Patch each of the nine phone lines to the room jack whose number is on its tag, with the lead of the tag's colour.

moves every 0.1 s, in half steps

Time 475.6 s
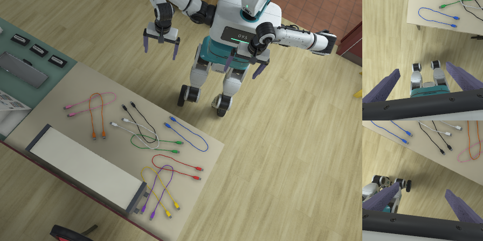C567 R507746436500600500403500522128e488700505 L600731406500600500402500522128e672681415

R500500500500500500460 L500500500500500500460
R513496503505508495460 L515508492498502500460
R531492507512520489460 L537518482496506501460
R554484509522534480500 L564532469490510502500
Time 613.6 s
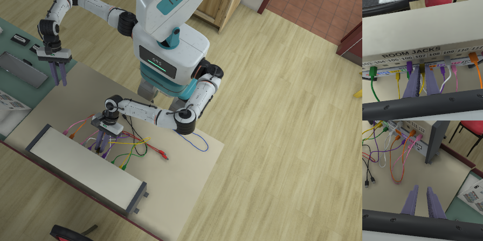C567 R390770399500587450400500501024e398732505 L440784323470579447413500550014e531715336

L493498487
L496500491
L496500493
hold
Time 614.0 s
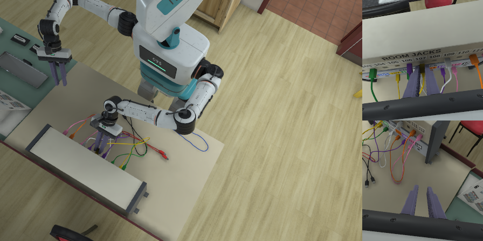C567 R391770399500587450400500501024e398732505 L440784322470579447413500550014e531715336

hold
L493500489
L489502482498500500500e495498503
L486502477
L485502473497500503500
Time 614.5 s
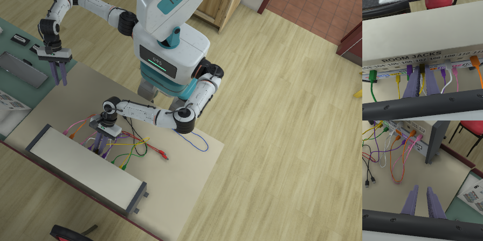C567 R391770400500587450400500501024e398732505 L439784320470580447413501549014e530715337

L488504478493500506500
L489504480491500506500
L493502489497500503500
L500500498500500500500
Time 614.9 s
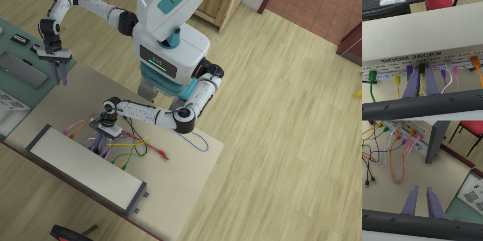C567 R391770400500587450400500501024e398732505 L439784320470579446413500549014e530715337

L500500500
L500500500500500500500
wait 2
L500500500500500500510
hold
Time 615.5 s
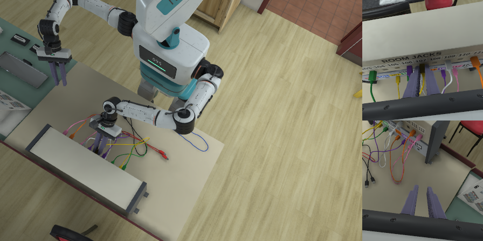C567 R390770399500587450400500501024e398732505 L439784320470579446413500550014e530715336

hold
hold
hold
hold
L500496502
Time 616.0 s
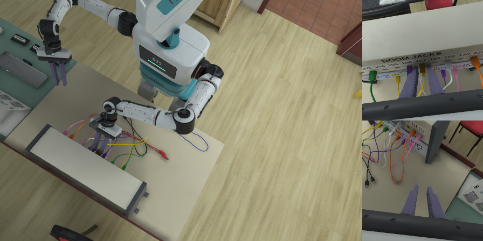C567 R390770399500587450400500501024e398732505 L439784320470579446413500550024e530715336

L507482513
L519464524500498500500
L543452532502482500500e512460507
L570450532502464500500
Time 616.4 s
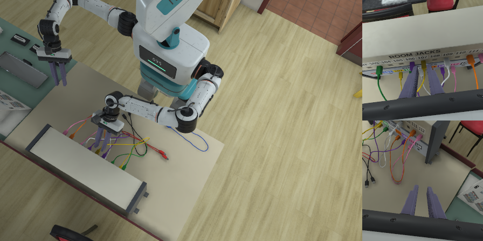C567 R390770399500587450400500501024e398732505 L444777325472579445411500545024e532710337

L592466520502448500500
L603484509502436500500
L606494502501428498500e498484509
L602496503501428498500e498484509
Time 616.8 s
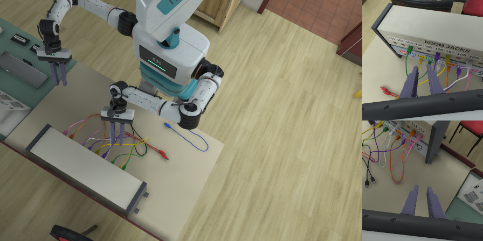C567 R390770399500587450400500501024e398732505 L465772328498580440400499502024e534705339

L600496505502428500500e505470513
L602498505504428499500e511452520
L604498504504432499500e520446522
L598498506502438500500e527454516
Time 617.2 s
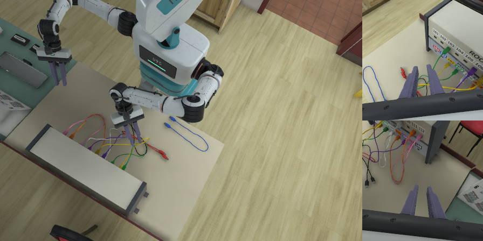C567 R390770399500587450400500501024e398732505 L487771329528581448412500452024e537696342

L580500506502454500500e528464512
L559500504502470500500e524478504
L532500502500484498500
hold
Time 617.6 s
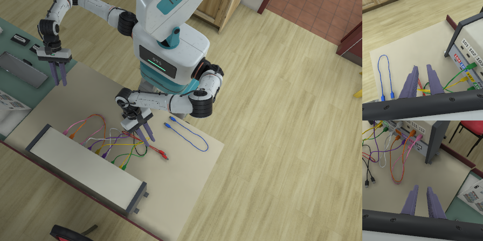C567 R391770399500587450400500501024e398732505 L500771330540581457427500432024e542691343

hold
hold
B500500501
B500500511
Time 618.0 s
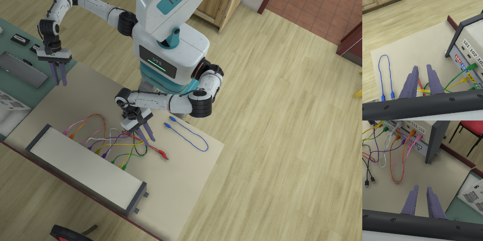C567 R391770399500587450400500501024e398732505 L500771330541581457427500431024e541691343

B500500529
R501500498 L502500500 B500500545
L503500497 B500500551
R501500498 B500500547
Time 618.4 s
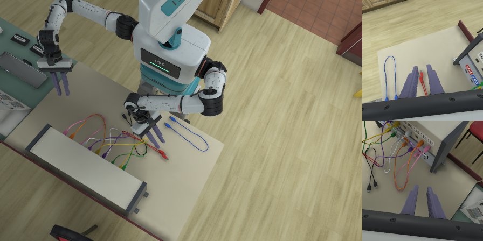C567 R397770384506587450401500489024e392732490 L514771328545581462436500423024e553691346

B500500533
hold
R497500505 L497500503
hold
